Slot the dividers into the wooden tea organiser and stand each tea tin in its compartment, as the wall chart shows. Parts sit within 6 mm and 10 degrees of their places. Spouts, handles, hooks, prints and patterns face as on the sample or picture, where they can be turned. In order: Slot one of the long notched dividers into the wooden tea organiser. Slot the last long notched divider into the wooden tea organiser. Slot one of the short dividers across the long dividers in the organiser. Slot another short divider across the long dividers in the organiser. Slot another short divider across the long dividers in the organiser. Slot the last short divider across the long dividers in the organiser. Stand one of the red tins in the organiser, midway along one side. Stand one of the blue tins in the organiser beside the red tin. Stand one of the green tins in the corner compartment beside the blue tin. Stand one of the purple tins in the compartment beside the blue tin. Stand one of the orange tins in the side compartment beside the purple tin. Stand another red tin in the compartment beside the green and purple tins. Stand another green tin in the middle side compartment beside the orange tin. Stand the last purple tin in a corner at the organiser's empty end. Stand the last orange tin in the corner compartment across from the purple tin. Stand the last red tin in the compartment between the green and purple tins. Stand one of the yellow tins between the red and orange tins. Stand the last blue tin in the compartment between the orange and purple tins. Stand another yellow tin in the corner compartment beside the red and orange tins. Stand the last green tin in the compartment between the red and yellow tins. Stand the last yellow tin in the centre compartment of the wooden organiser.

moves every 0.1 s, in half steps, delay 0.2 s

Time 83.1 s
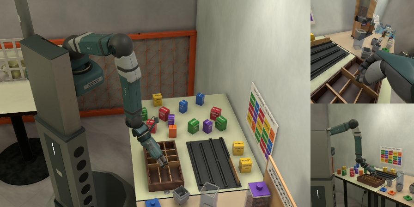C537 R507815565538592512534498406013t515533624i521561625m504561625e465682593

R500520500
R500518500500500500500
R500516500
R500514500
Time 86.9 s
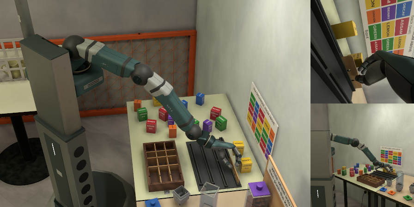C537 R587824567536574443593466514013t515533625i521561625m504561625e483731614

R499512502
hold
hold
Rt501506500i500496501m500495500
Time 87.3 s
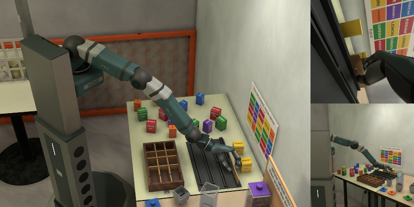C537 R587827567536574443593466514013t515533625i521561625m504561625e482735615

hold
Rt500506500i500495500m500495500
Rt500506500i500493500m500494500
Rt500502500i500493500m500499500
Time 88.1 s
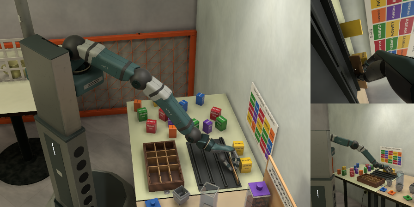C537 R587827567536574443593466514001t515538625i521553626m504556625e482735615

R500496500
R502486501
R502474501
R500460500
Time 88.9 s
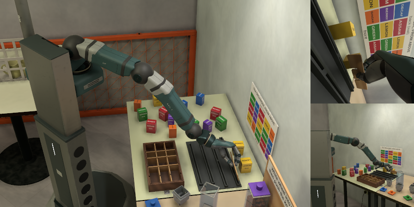C537 R587817567536574443593466514000t515540624i520554625m504555625e485719614

R448424495516512491500
R416450490526520484500
R387476485532526480500
R377492486535528477500
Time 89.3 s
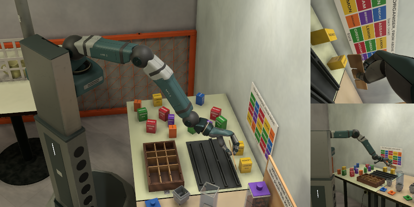C537 R579799567537577447591460505000t515540624i520554625m504555625e483697611

R373500484536530475500t500511496i500492497
R371502483536530475500
R371502483534532473500
R371502483533532470500
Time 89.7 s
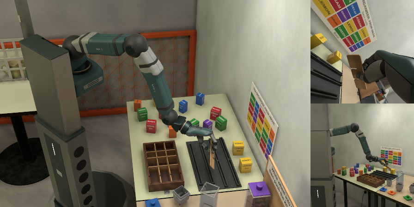C537 R553798565541582460581447475000t515540624i521555625m504555625e477686605

R370504485533532470500
R370504485533532470500
R370504485531534469500
R370506485530534467500
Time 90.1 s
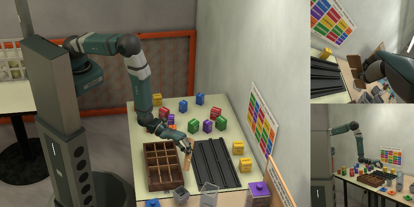C537 R526797563551581470559442444000t515540624i521554625m504555625e470684597

R368506486528536466500
R370506487527536465500
R375510489525536465500
R398528492519530469500
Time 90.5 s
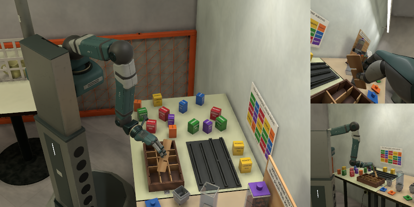C537 R499797561563573472527446420000t515540624i521554625m504555625e462689586

R428546493513522479500
R459548495507512488500
R482540497502506494500
R494526500
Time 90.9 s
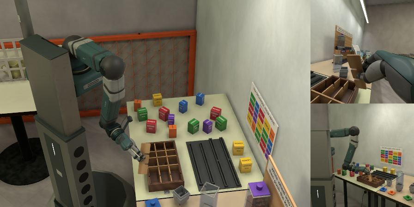C537 R480804559570564468501454411000t515540624i521554625m504555625e456702578

R498514499
hold
hold
hold
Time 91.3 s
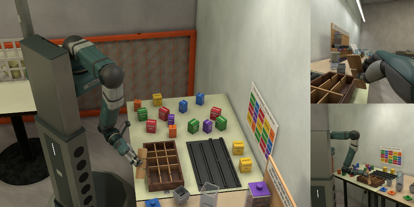C537 R479808559571563467499454411000t515540624i521554625m504555625e456707578

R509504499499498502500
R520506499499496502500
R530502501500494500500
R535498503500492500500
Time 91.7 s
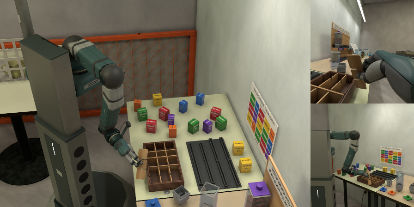C537 R481809559571563468501454411000t515540624i521554625m504555625e457707578

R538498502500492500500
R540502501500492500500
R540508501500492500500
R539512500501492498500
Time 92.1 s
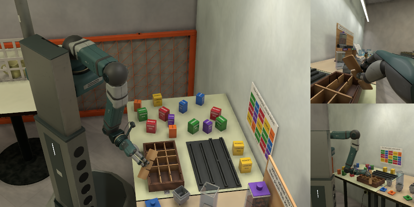C537 R489809559572563472506454411000t515541624i521555625m504555625e460705581

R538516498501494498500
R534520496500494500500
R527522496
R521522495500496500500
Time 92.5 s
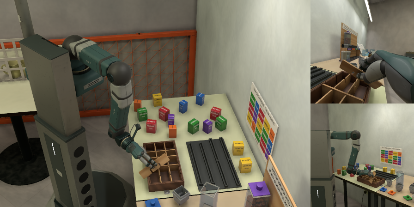C537 R497813559574563475510454412000t514541623i521555625m504555625e464708584

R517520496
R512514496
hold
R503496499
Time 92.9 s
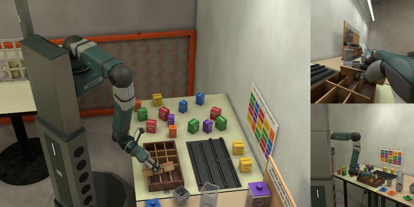C537 R501817558574563477511454412000t514541623i521555625m504555625e465711585

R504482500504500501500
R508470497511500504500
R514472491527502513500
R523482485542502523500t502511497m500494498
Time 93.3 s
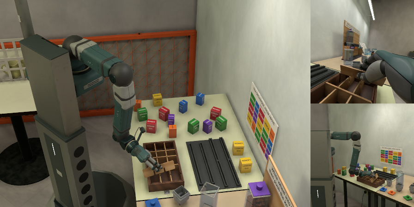C537 R501813557573565479512458410000t514541623i521555625m504555625e465706585

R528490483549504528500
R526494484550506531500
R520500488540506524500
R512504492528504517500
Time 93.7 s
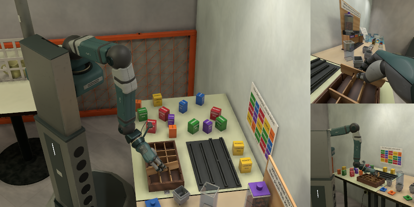C537 R507812555559581502513493401000t515540624i521555625m504555625e463685588

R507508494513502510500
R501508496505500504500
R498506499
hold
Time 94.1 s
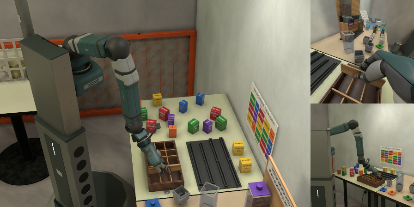C537 R508813554552584511511506401000t515540624i521555625m504555625e462682589

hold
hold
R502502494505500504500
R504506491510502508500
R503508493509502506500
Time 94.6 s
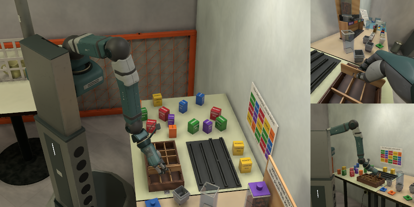C537 R508813554552585512511507401000t515540624i521555625m504555625e462682589

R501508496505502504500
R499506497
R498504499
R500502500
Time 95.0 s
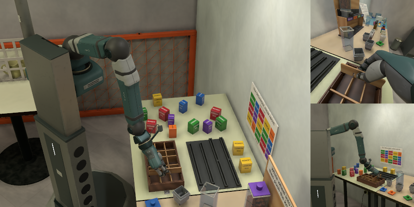C537 R509815553549586516509513401000t515540624i521555625m504555625e462683589

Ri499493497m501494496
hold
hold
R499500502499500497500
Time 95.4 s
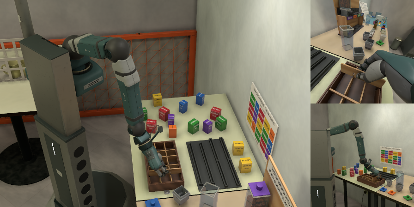C537 R508816553548586516509513401000t515540624i521555625m504554625e462683589

R501504503497500497500
R501508503
R500512500498500499500
R500518500
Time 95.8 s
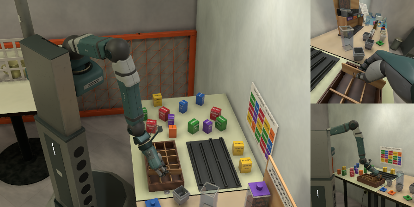C537 R508816553550586515509511401000t515540624i521555625m504554624e462684589

R500526504500500500500t502512496m500496498
R500532506
R499536508
R500530506
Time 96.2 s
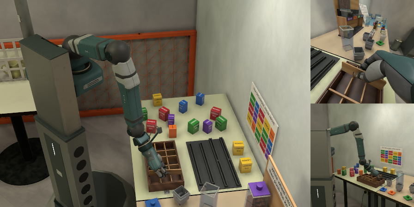C537 R509819553551585514510510401000t517540624i521554625m504553624e463687588

R499524504t497512495
hold
R499518504t498512496i500492498m500498500
hold
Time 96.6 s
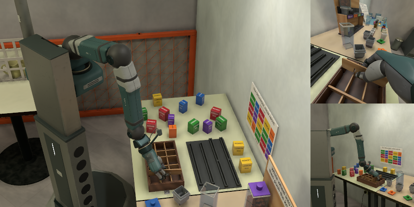C537 R509821554551585514510510401000t519541624i521554625m504553624e464690588

hold
R499506502
R499500502499498502500
R499496502497496501500
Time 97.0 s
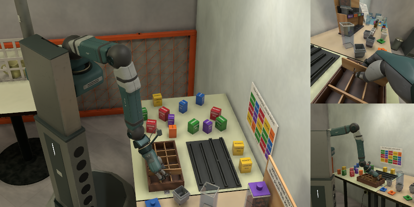C537 R509822554551585514510510401000t519541624i521555626m504554625e464690588

R499492502494494500500
R500492500489492500500
R500494500487490499500i499491496m501496498
R500498500490494498500
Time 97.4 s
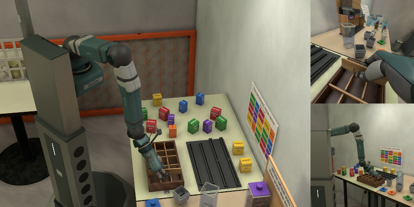C537 R509821554550586512513507401000t518541624i521555626m504555625e464689588

hold
hold
hold
R499506502
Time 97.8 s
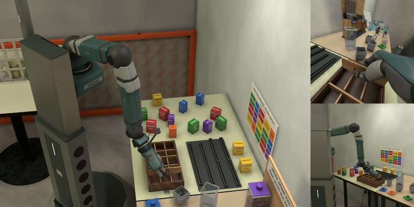C537 R509820554550586509516501401000t518541624i521555625m505555625e464690588

R499510502
R500512500
R500512500
R499510502
R500508500
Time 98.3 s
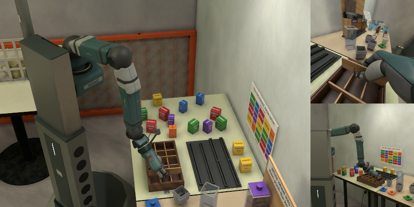C537 R509822554550586509516501401000t518541624i521555625m505555625e464692588

R500508500
R500506500
hold
hold
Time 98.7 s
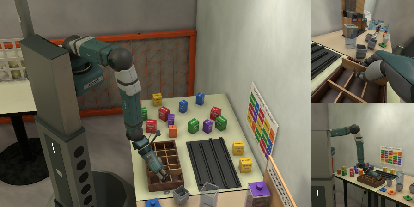C537 R509824554550586509516501401000t518541624i521555625m505555625e465693587

Rt499508497i499494498
Rt500503499i500498499m500499499
Rt500499500i500501500m500501500
Rt500497500i500503500m500503500
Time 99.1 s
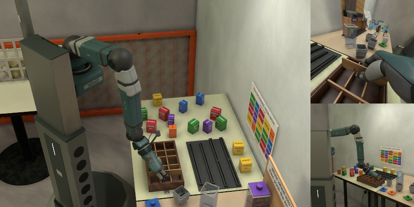C537 R509824554550586509516501401000t519541624i521555626m505555625e465693587

Rt500495500i500505500m500505500
Rt498493500i500506500m500506500
Rt497494500i500503500m500504500
Rt497497500
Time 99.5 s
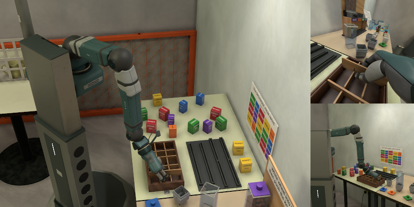C537 R509824554550586509516501401009t519536624i521560625m504559625e465693587

hold
R500492500
R500484500m499501501
R501480498
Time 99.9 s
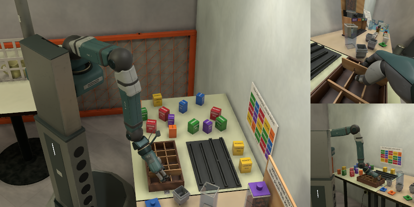C537 R509824554550586509516501401013t516533624i521561625m504561625e465693587

R499478497
R498484499m500499500
R500492500
R502496501
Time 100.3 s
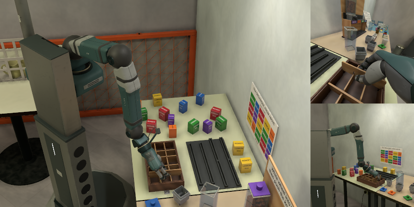C537 R508820554550586509516501401014t516533624i521561625m504562626e464689588

hold
R500500500
hold
Rt499505500i500495500m500494500
hold
Rt500505500i500494500m500494500
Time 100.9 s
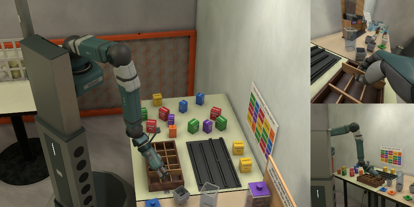C537 R509819554550586509516501401012t515533625i521560626m504560626e464689588

Rt500505500i500494500m500494500
Rt500505500i500494500
Rt500502499i500498499m500499499
Rt501507497i500496498m501498498
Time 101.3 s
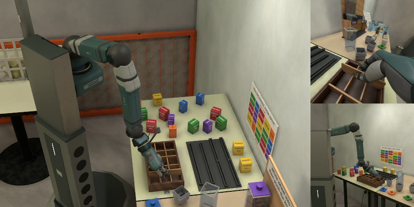C537 R509819554550586509516501401001t515538625i521554626m504553626e464689588

Rt501513495i499493496m501496497
R500500500t502514495
R500504500i499492497m500495498
R499510502
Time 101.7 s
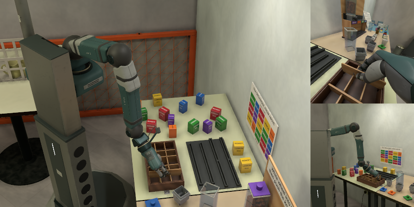C537 R509819554550586509516501401000t515539624i521554625m504553625e464689588

R499514502
R500516500
R500514500
R500510500
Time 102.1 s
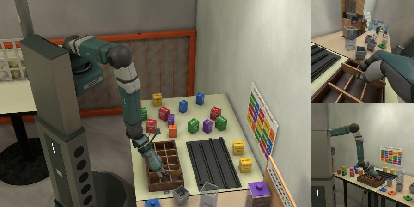C537 R509822554550586509516501401000t515539624i520554625m504553625e464691588

hold
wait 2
Rt500506498i500496498m500498499
Rt499500500i500499500m500499500
Rt500498500i500502500m500502500
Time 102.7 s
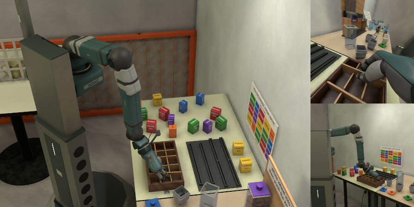C537 R509823554550586509516501401000t515539624i521554625m504553625e464692587

Rt500496500i500504500m500504500
Rt500494500i500507500m500508500
Rt500494500i500506500m500507500
Rt500497500
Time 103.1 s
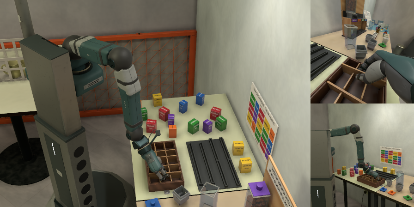C537 R509823554550586509516501401007t515535624i521558625m504557625e464692587

Ri500501500m500501500
R500490500
R500474500
R499464497499496504500
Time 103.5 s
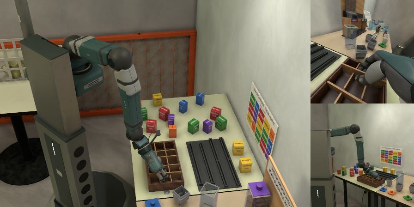C537 R509822554550586509516501401014t515532624i521561626m504561625e464692588

R496462494494492509500
R496472488490486513500
R496488483486480518500
R495502485487482516500
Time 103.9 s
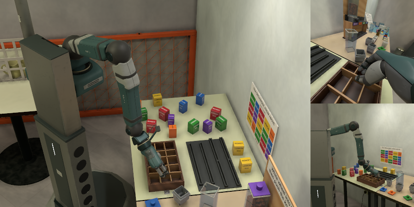C537 R508815552545589508522498403014t515532624i521561626m504561625e462684589

R497512492
R499518497
R500518500
R500518500
